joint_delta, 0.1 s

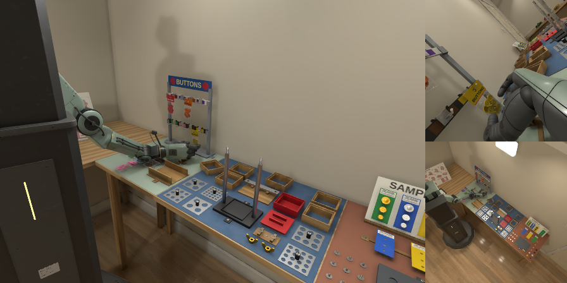R joints 75 26 30 55 49 40, 140 -709 74, 23 -97 -8, -97 -24 10, 29, tips 22 23 129, 22 89 130, 8 52 89, -14 48 79. Torso joints 678. Base. Camera -827 -32 552, 72 -60 -36, -63 -78 4

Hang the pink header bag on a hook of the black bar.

R500472550516487476501t500500500i500499500m500500500r500500500 B500500500
